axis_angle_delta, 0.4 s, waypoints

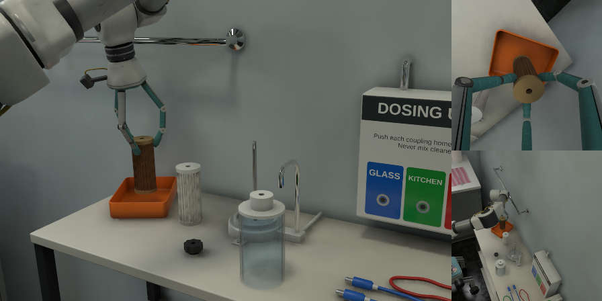R 578 -120 147, 18 -3 -98, 97 16 18, 42, tips 0 -26 198, 24 15 199, -25 15 199. Base. Camera -349 -748 456, 87 39 -28, 40 -91 -3

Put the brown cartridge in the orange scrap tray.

position: 0.2 0.1 -3.4; rotation: -0.24 -0.97 0.03 0.6; gripper: 2.8; thumb: 0.0 2.6 -0.8; index: -3.4 -2.0 -1.4; middle: 3.4 -2.0 -1.4
base: 0.0 0.0 0.0
